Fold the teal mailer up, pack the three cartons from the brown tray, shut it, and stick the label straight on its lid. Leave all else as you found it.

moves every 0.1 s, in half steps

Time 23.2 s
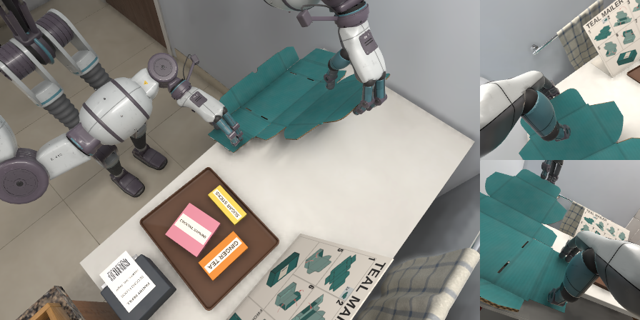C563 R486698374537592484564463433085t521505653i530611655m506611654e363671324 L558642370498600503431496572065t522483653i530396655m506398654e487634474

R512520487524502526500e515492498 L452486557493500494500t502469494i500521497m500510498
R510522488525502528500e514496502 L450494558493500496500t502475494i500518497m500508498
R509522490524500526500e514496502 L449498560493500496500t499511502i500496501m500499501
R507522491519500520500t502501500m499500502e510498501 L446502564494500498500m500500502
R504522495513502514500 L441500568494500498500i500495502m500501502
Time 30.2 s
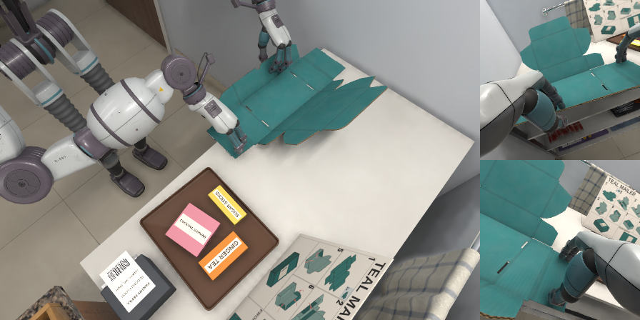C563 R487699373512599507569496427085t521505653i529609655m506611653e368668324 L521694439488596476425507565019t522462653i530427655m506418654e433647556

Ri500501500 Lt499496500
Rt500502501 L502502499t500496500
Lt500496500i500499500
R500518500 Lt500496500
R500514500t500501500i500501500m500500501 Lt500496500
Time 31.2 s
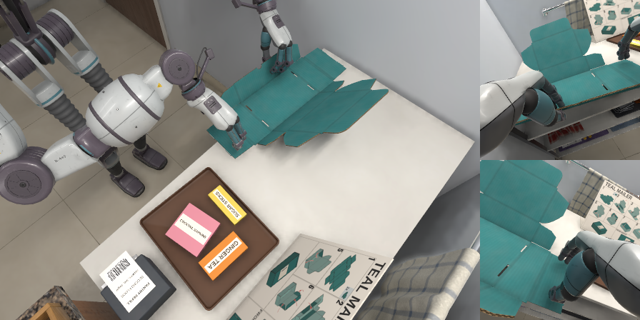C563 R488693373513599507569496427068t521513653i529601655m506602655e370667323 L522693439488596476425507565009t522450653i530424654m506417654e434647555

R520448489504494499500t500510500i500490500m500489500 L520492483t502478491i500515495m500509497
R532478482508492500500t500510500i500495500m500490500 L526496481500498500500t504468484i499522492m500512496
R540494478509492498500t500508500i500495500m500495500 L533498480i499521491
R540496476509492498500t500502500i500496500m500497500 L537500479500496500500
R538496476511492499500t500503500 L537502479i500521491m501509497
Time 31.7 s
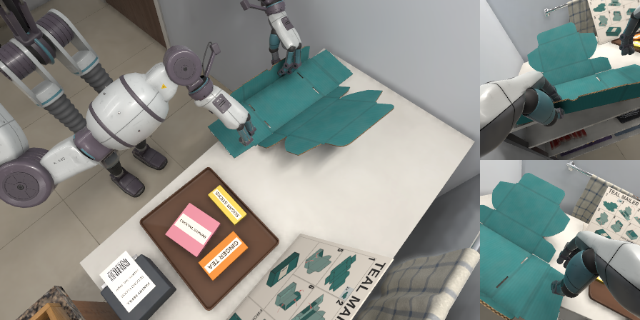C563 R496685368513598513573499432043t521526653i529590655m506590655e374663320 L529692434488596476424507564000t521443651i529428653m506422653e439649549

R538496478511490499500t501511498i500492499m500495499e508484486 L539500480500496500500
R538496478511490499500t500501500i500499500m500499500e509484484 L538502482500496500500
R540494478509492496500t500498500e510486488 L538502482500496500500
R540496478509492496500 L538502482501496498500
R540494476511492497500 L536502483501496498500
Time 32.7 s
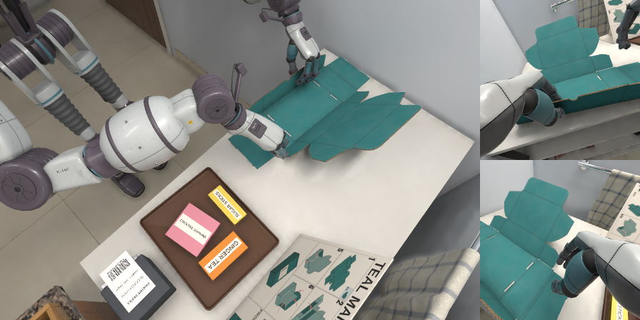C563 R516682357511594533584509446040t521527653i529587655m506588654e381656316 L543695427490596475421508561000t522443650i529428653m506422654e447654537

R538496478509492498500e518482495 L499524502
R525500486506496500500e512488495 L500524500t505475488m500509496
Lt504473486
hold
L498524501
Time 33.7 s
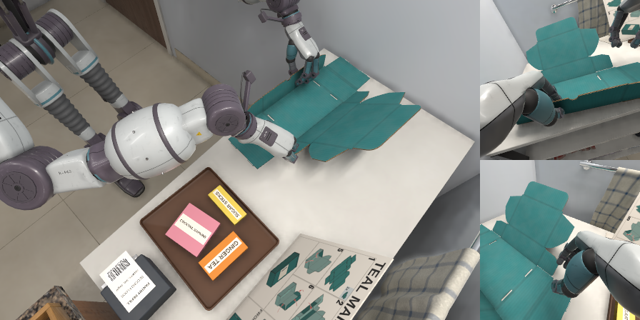C563 R521681355511592537586511449040t521527653i529588655m506588654e384653316 L543695427491596474421509561000t522443650i529428653m506423653e446654537

hold
hold
hold
R511530482500506500500
R518558468500514500500
R521572469500514500500 L500524500
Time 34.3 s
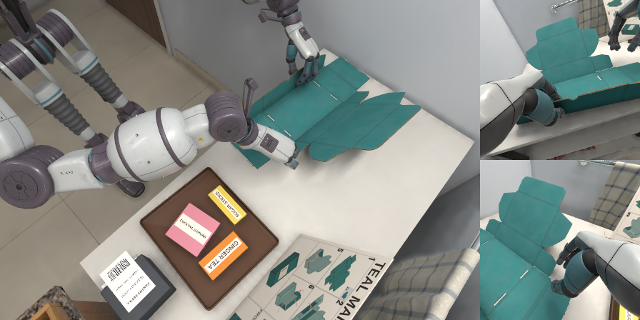C563 R523687351512592537583511446040t522527653i529588655m506588654e384655317 L543695427491596474421509561000t522443650i529428653m506422653e446654537

R527562479500510500500
R531548501
R531532521e523500523
R516512538499500498500e512504516
R496498543497502497500
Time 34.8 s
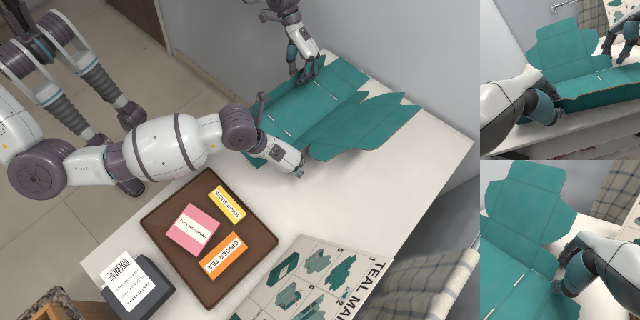C563 R529697353514592536581511442040t522527653i529588655m506588654e387656323 L543695427491596474421509561000t522443650i529428653m506423653e446654537

R482488547495502496500
R484480549491500495500
R489480553488498497500i501500500
R497482560486498498500
R510482559482500497500
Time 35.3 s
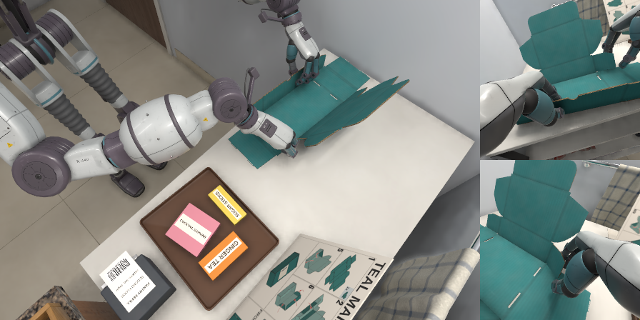C563 R525692366518594529581503441040t522527653i530588655m506588654e387660327 L543695427491596474421509561000t522443650i529428653m506423653e446654537

R521486558480500496500e537492529
R534494556480500498500
R545500546477500500500
R549508539475500499500
R549518531476500497500
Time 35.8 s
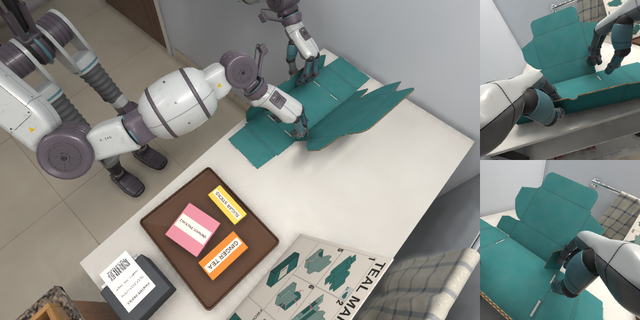C563 R533690378520598510580489442040t522527653i530588655m506588654e398657337 L543695427491596474421509561000t522443650i529428653m506423653e446654537

R549528516476502495500
R548534501479502494500e532484532
R542532491483502495500i500501500e525486522
R531524486487502496500e519490514
R512510495m500501500
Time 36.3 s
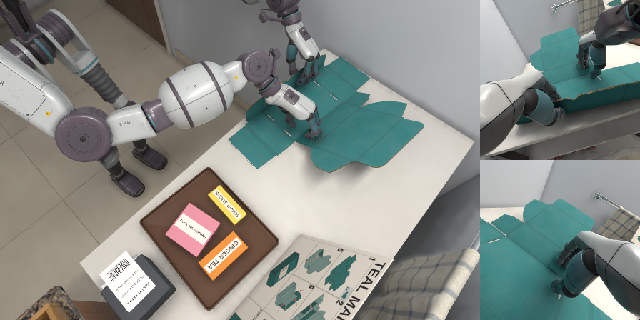C563 R544697378523597492579477443040t522527653i530587654m506587654e407653345 L543695427491596474421509561000t522443650i529428653m506423653e446654537

R495490505500500500500
R476468518506500502500
R461454528508498502500
R445448526502496499500i499501500
R431448516499496496500i499500500e462514460
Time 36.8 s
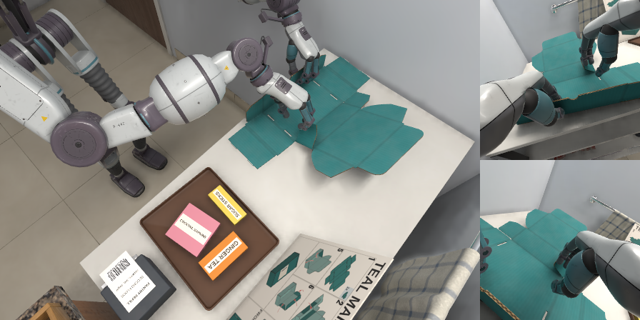C563 R536687383524597495579477444041t522527653i530588654m506588654e402656341 L543695427491596474421509561000t522443650i529428653m506423653e446654537

R421452508496496493500e453514453
R417456507494496492500e450516457
R416476526494498492500i501500500e453524474
R416498545495498495500e459530492
R417522564495498496500e462536510
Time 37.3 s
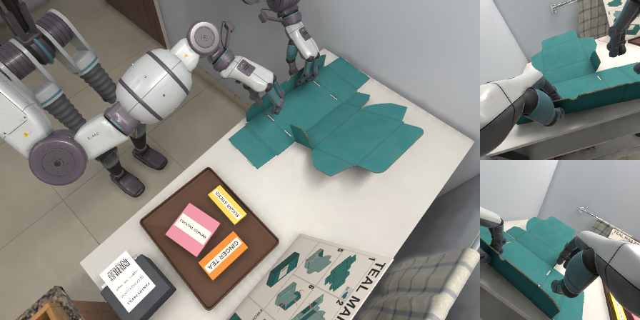C563 R514678388533594492579468447041t522527653i530588654m506588654e390661333 L543695427491596474421509561000t522443650i529428653m506423653e446654537

R421536573495498496500e462538522
R426552577495498496500e463540529
R435558567497498497500e463536529
R458554538499498498500e468526516
R482544505498500499500e475512499
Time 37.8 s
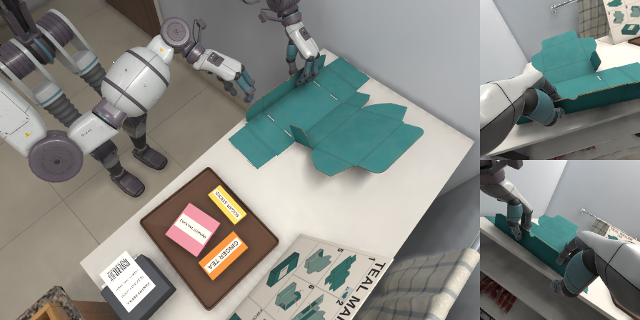C563 R496690405537592489578463450041t522527653i530588654m506588654e380671338 L543695427491596474421509561000t522443650i529428653m506423653e446654537

R504530472e484500483
R518518453e489492472
R528512446e494488469
R533510451503502503500e500488477
R545506461509506505500e514490494
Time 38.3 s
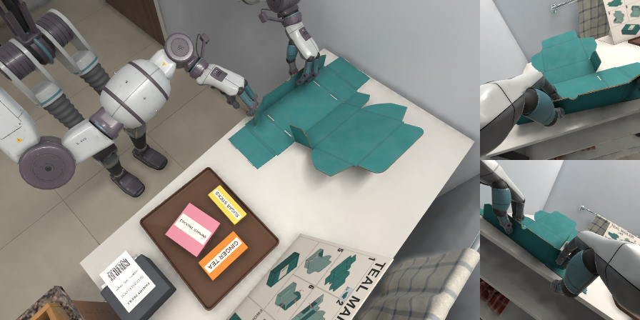C563 R499694394536592489578463449040t522527653i530588654m506587654e378669333 L543695427491596474421509561000t522443650i529428653m506423653e446654537

R555504476514508508500e528490510
R560500492521512512500
R559496506525516515500t500501500i500499500m500499500
R551496519526516518500t500504500i500496500m500496500
R542494527524516517500
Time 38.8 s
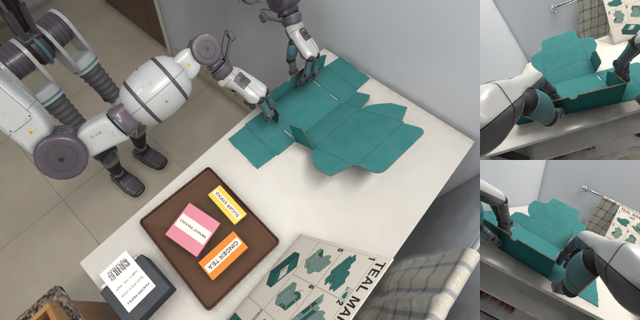C563 R512694393525597503574483435037t522529653i530586654m506587654e388667341 L543695427491596474421509561000t522443650i529427653m506422653e446654537

R530496525519514512500t500504500i500497500m500496500
R521498521514510508500t500499500i500501500m500501500e525494528
R518500516511508505500t500507499i500496500m500498500
R519498514510508503500t501516497i500490498m500495499
R514502510t502525492i500483495m500491497
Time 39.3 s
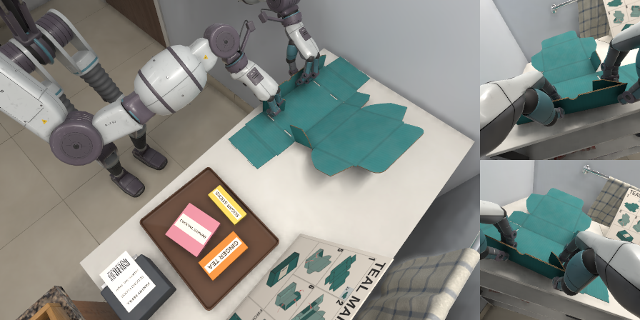C563 R518693399519597515568498427022t522538652i530580654m506582654e394666350 L543695427491596474421509561000t522443650i529427653m506422653e446654537

R507502504504502501500t503528489i500481493m500490496
R506500502t503520492i499488496m500495498
Rt503516494i499491497m500497499
Ri500490496
Rt504521492i500484494m500493499
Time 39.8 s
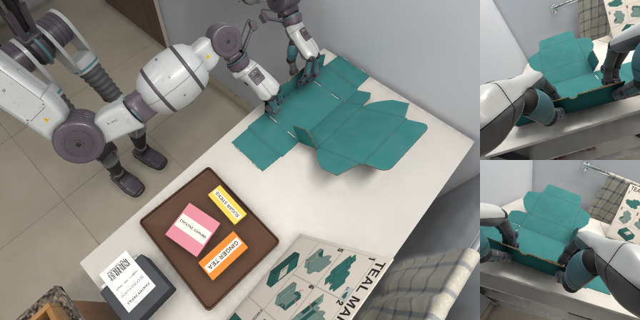C563 R518693400518597517567500426002t521550649i529571651m506573650e395666351 L543695427491596474421509560000t522442650i529427654m506423653e446654537

R504500499i500483494
Rt504522491i499482494m500494499
Rt504524490i499481493m500494498
hold
Rt505523491i501483493m500495498
R502504501499500502500t505520493i501485495m501495499
Rt504517494i501486495m501496499
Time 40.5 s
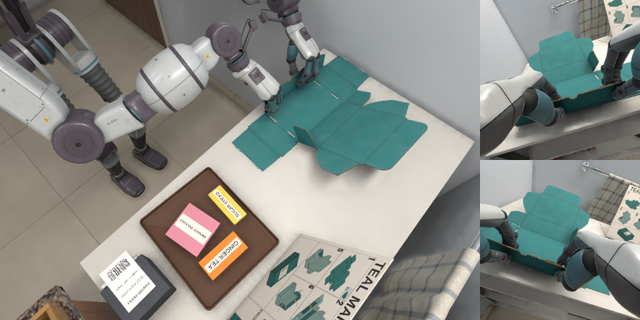C563 R518692400518597516567500426000t521549650i530570653m506569652e395666351 L543695427491596474421509560000t522442650i529427654m506423653e446654537

R504504501t503515495i500489496m500497499
Rt503511496i500491497m500498499
Rt502507498i499495498m500499500
R504504501t500502499i500498499
R504502501t500500499i500501500m501500500
R504500501t500500499m500501500
Ri500501500
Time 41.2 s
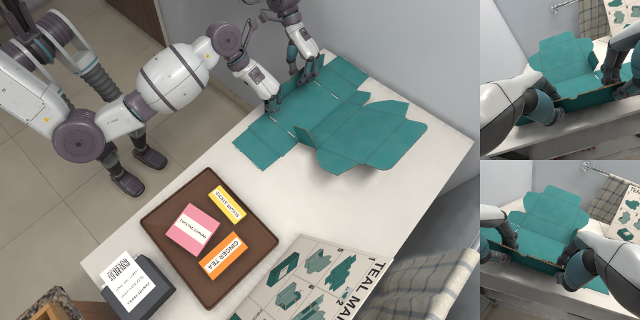C563 R518692400518597516567500426004t521546651i530571653m507570652e395666351 L543695427491596474421509560000t522442650i529427654m506423653e446654537

R504496501t501500500i500501500m500502500
R502488499t500498500i500503500m500504500
R499468496t500491501i500508500m500508501
R492450491t500485501i500514500m500512501
R481448480502498499500t500483501i500517500m500514501e494492471 L497520503
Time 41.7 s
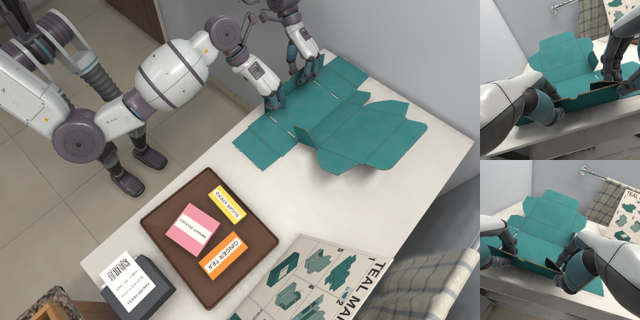C563 R517685399518597516567500426022t521537652i530581654m506579653e396665350 L543695427491596474421509560000t522443650i529427654m506423653e446654537

R468460466503498497500t500486501i500519500m499513501e475500455 L498516501
R455476447506498493500t500489501i500511500m499512501e450514444 L498510501
R443490438509498492500t500490501i500507501m500512501e428524440 L498506501
R436498434511498491500t500491501i500504501m500510501e414524438 L498500501
R434498433511498491500t500494500m500506500e409518439 L500492500
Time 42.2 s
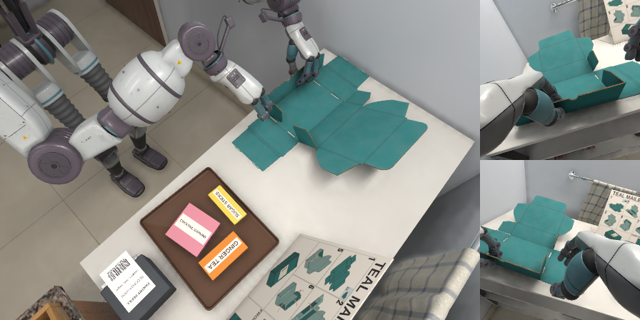C563 R505678386525594522568499427061t521518653i530600655m506599655e381669335 L543695427490596474421508561000t522443650i529427654m506423653e447654537

R433500435510498493500e407514440 L503480497505500504500
R436502434509498492500e404510443 L508470494509500507500
R440514433511498491500e400508449 L514458487511500512500
R446528435511498491500e397506452 L520450481515500515500
R453544439511498491500e399504461 L524448476516500515500
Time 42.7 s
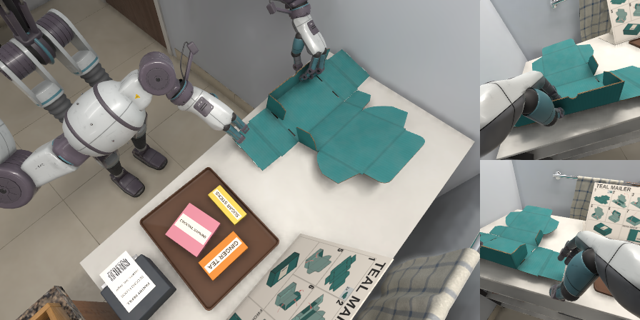C563 R489680369532590531570500428066t521515653i530601655m506601655e356671321 L545685425483597481421498561000t522443650i529427654m506423653e455650533

R465552448509498492500e411502470 L527448472516500515500
R482558470 L527452470516500515500
R498560493503500497500 L527458472515500515500
R513552512 L520472483510500509500
R523538523 L508490494
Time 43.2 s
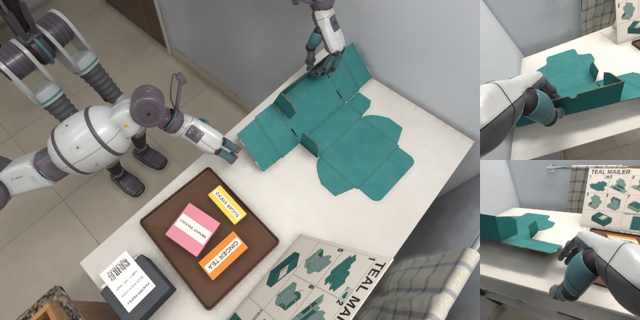C563 R485694363536587535570500429066t521515653i530601655m506601655e343674320 L551673419471596494422481559000t522443650i529427654m506423653e470644519

R521524523 L493512509497500497500
R513514518 L482530520490500491500
R509506511 L473544528487500486500
R508502509 L469552529485500485500
R506502508i500499500 L470558525484500485500
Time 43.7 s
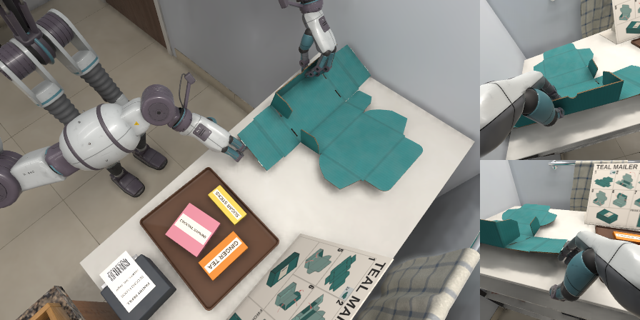C563 R489697367536587535570500429066t521515653i529602655m506601655e346676324 L547681423479597486421492560000t521443650i529427654m506423653e461647529

R506502508 L475560522484500485500
Ri501499500 L478560519485502485500
R505500504e508496494 L481556515489502488500
R503502503 L487550509
R503500503 L495540503
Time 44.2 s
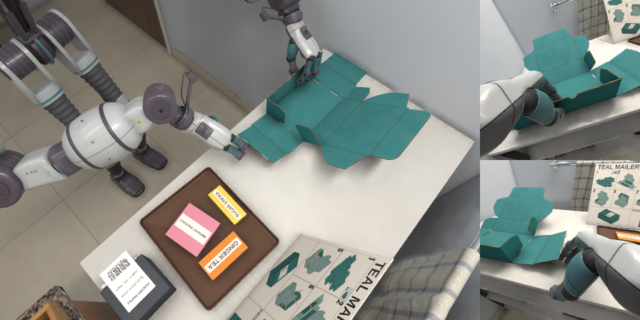C563 R490697368536587535570500429066t521515653i530601655m506601655e347676324 L542695427490596475421507561000t522443650i529427654m506424653e447653537

L500524500500500500500
hold
hold
hold
R518480501496494501500 L503524497
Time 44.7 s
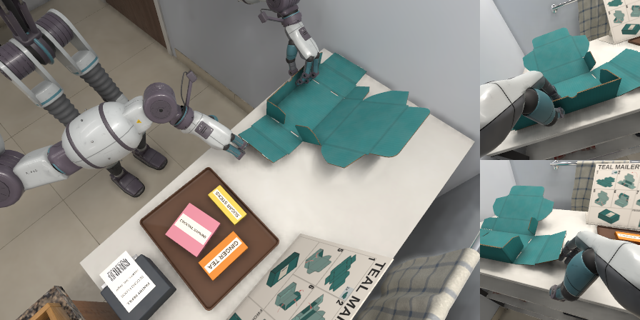C563 R490697368536587535570500429066t521515653i530601655m506601655e347676324 L543695427491596474421509560000t522443650i529427654m506424653e446654538

R534458506492490500500 L509524492
R540444512490490499500i500500499 L512524489
R539450517491494502500 L512524489
R537450525489496501500e559484504 L509524492
R533450528489500501500i500501500e560484509 L506524493
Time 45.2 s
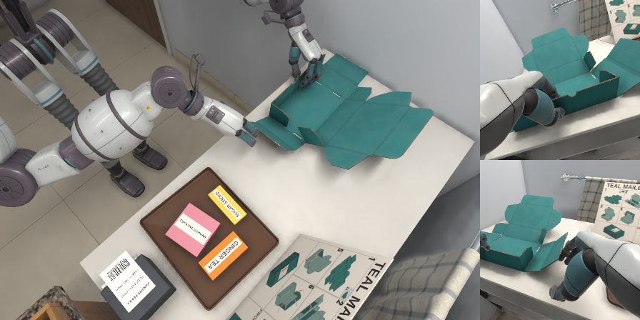C563 R498685372534589530574494433066t521515653i530601654m506601655e360672324 L545695425491596474421509561000t522443650i529427654m506425652e448654535

R536454533490500499500 L506524493
R540460534490500499500i500501501
R545468538487500501500
R547472540487500501500
R548478543487502501500e565482533
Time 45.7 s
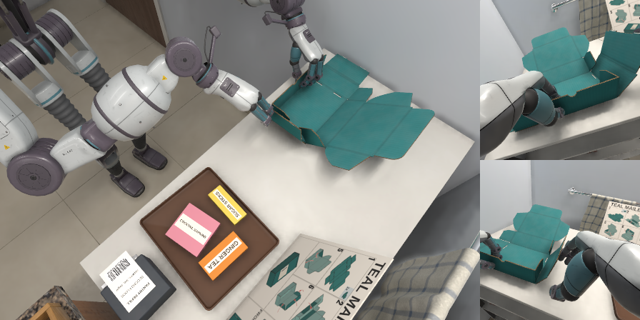C563 R508675381534592521574487434066t521515653i530601655m506601655e377669331 L546695425491596474421509561000t522443650i529427654m506425652e449655534

R547486545487502501500i501500500e565480535
R549492545485502502500e564480539
R549502547482502503500e562482545
R549510547479502502500e561482547
R547520545476504504500e558480550
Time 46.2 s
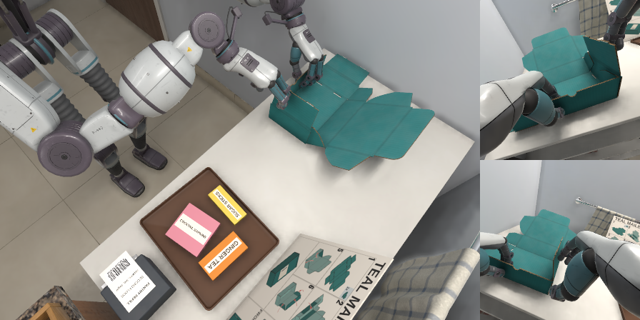C563 R519673393533594506573479435066t521515653i530601655m506601655e393664341 L546695425491596474421509561000t522443650i529427654m506425652e449655534

R544532542474506503500e554480551
R539540538470506502500e554470538
R524548526471506500500e544468515
R510544507477508493500t500501500i500499500m500499500e528472496
R498532487489508480500t501504500i500497500e494496477 L501522496
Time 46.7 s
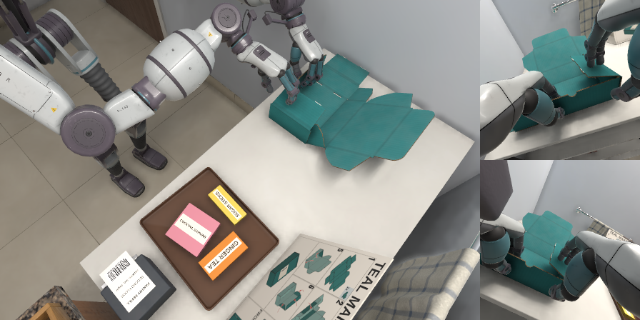C563 R526682399533592481568463437066t521515653i530602655m506601655e405656349 L546695425491596474421509561000t522443650i529427654m506425652e449655534

R489516474499506473500t501508500i499494500m500497500e468516468 Lt503480491i500516494m500505498
R489510474503504474500t500501500i499498500m500499500 L501520498t501493497i500506498m500502499
R495508482501504482500t500498500 L501518496t500501500i500499500m500499500
R501506490500502492500i500501500 L501514496
R503504497t500498500 L501506498m500499500
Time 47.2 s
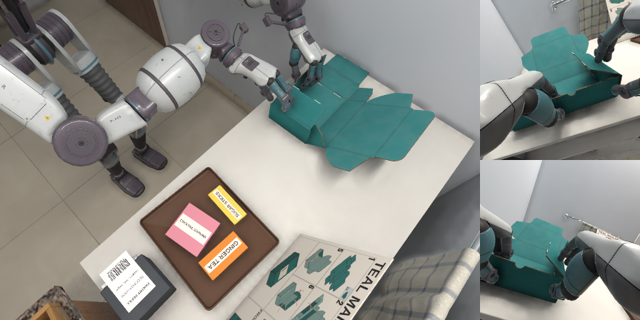C563 R525683394549584478557450435062t521517653i529600655m506599655e399660344 L545696425490596475421508561000t522445651i529425654m506423653e449655534

R501502498500500500500 L502494499t500500499i500499500m500499500
L500490500t500502500i500497500m500497500
L498490499t500511501i500493500m500492501
Ri501498500 L500490500t500523502i500490500m500489501
Ri501497500 L500482500t500523502i500488501m500487501
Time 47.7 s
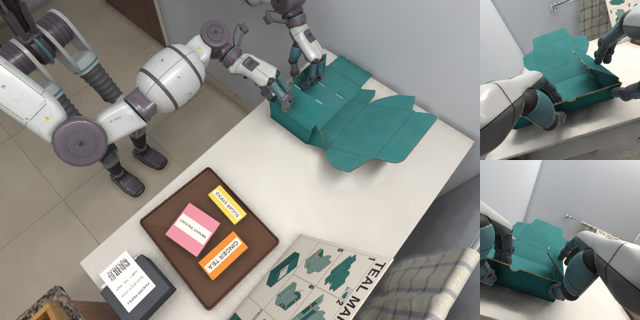C563 R525683394550584478557449435064t521517653i530601655m506599655e399660344 L546694424490596475421507561020t522457652i529418654m506415654e450654534

L502468501t500518502i500488501m500488501
L502450501t500511501i500490501m500491501
Ri500496499 L504436499i500495500
L518422495i500499500m500499500
L535420485i500502500m500501500
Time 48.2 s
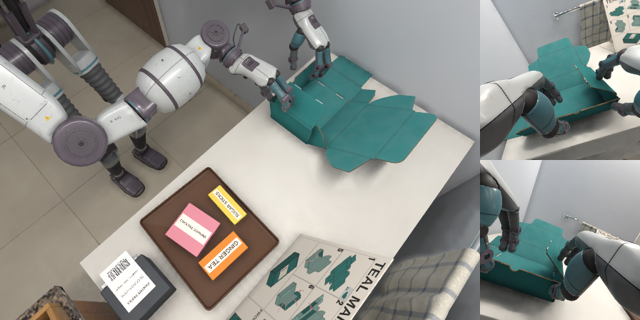C563 R525683394549584478557449435063t521516653i530600654m506599655e399660344 L547679424490596475421508561052t522476653i529405655m506402655e454649535

Ri499497500 L551428469502500499500t500501500m500502500
L559444453504502495500m500503500
L566460436507502491500m500503500
Ri500498500 L570474424510502488500
L570482416510502486500
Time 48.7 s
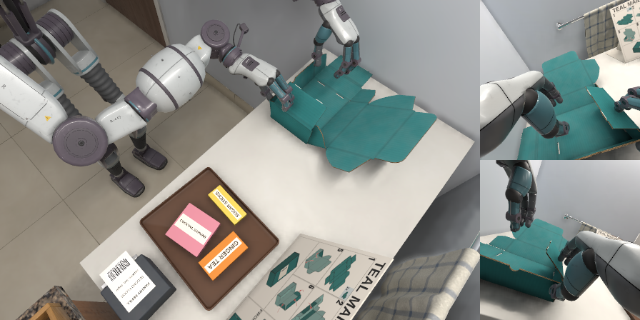C563 R525683394550584478557449435063t521516653i529599654m506599655e399660344 L563665411495598480422509562050t522477653i529407655m506406655e469646517

Ri500499501 L568484415508502486500m500501500
L570484416508502486500
L570482416508502486500
Ri501499500 L570482416510502486500
L571482418510502486500
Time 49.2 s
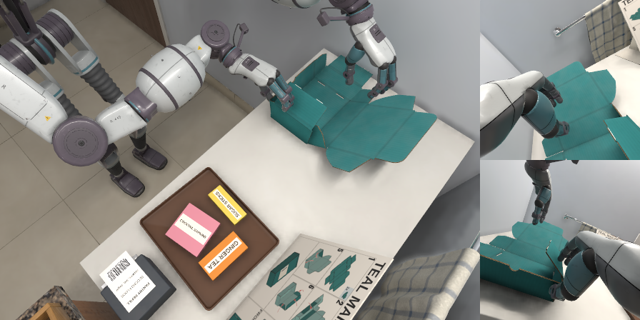C563 R525683394549584478557449435063t521516653i529599655m506599655e399660344 L582660389505599488425512565050t522477653i529407655m506407655e482640490

L573478421509502492500
R502502501 L576472424507502496500
L580466425506500500500
L574468432508498502500
Ri500499499 L546480457
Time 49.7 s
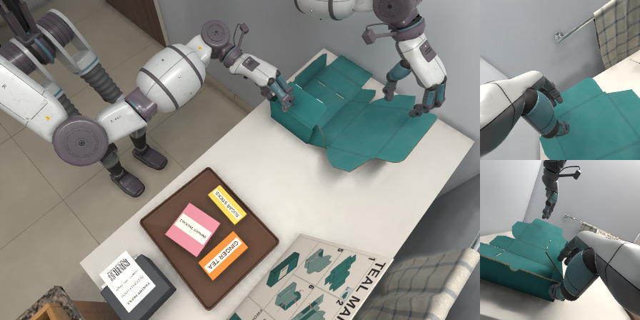C563 R525683394549584478557449435063t522516653i530599655m506599655e399660344 L602652370505600495426507566050t522477653i529407655m506407655e492621459

L516494486502500499500
hold
L501502504
hold
hold
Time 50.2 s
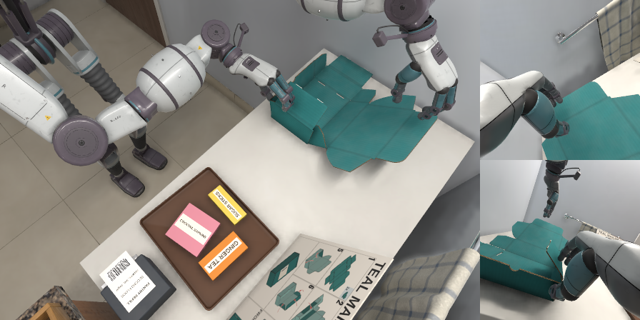C563 R525683395549584478557450435063t522516653i530600654m506600655e399660344 L604651369505600496426507566050t522477653i529407655m506407655e493618456

L499500498
Ri500499501
L498500499
hold
hold
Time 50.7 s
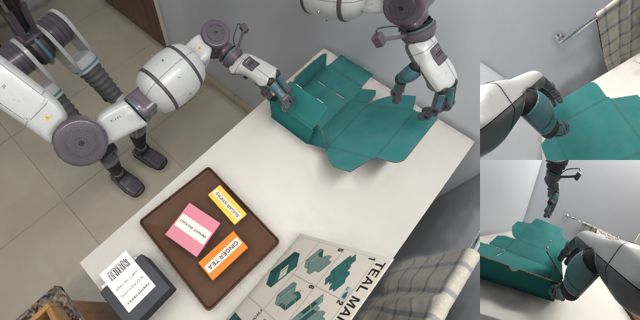C563 R525683394549584478557450435063t522516653i530600655m506600655e399660344 L603651368505600496426507566050t522477653i529407655m506407655e493619456

hold
R502502499 L504516466499492498500t500503500i501497500m500497500
L507532431495482496500
R505502497 L506542414495480495500
L508544423497482495500
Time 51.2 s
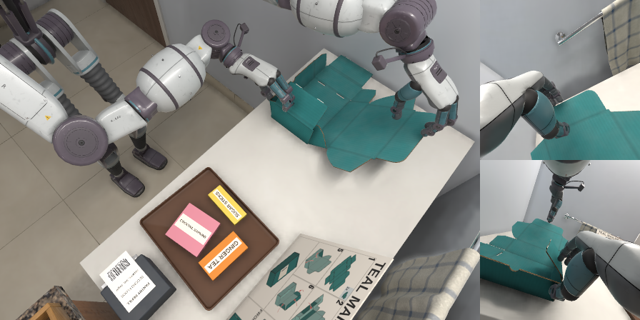C563 R525683394549584478557450435063t522516653i530599655m506600655e399660344 L604656357508600494420510559055t521479653i530404655m506404655e491618446

R506502500i500499499 L504548451502488499500
L499546483503494503500t500498500i500503500m500502500
R506500502 L488522511505500505500t500496500m500501500
L479490529505504505500t500491499i499506499m500503499
R506500502500502500500 L470460539501508502500t500498500i500502500m500501500
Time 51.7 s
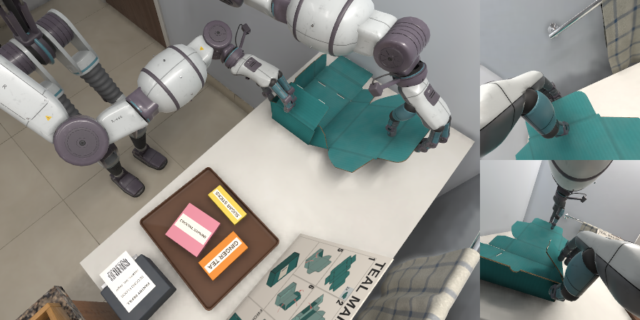C563 R526683394549584478557450435064t521515653i529599654m506600655e400660344 L602663353505600497417506556049t522475653i530407655m506406654e489618441

R504502501 L461450547500508500500t500502500i500499500m500501500
R504502501i500500501 L456450552497508497500i500498500e502540594
R504502499t500502501 L454452553495510496500
R505502497i501499501 L451456555495510496500
R505502497t500502500i501499500 L450458557493510496500
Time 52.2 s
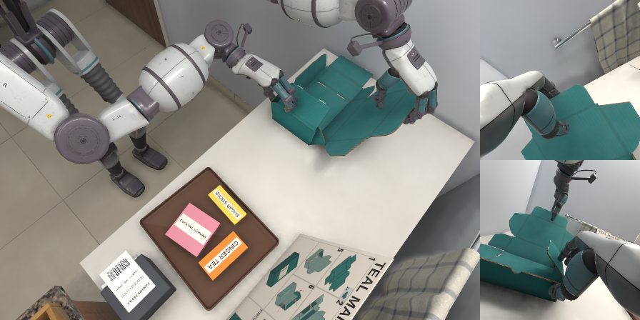C563 R527683394549584478556450434064t521516654i529600655m506600655e400659345 L591650366509599494422511562050t521477653i530406655m506406654e489629465

R505502497 L448464558493510496500
R506502500 L447470560493510496500i500501500
L447474562495510496500
R506500502t501502500i501498500 L444478563495510496500
R506500500 L444482563493510496500
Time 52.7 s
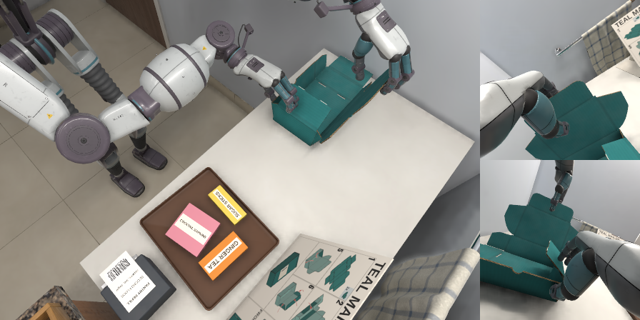C563 R528684394549584478556450434063t521516653i530600655m506600655e401659345 L577642381515598487429519568050t521477653i530407655m506406654e484637488

L444488563493510496500
R504502499500502500500t502502500 L445494561493510496500
R506502500499500502500t501501500i500498500m500499500 L448498558495510496500
R508504502500498508500t501505500i500497500m500498500 L459500549494508498500
R512508503499496516500t501506500i500496500e520484504 L471500535
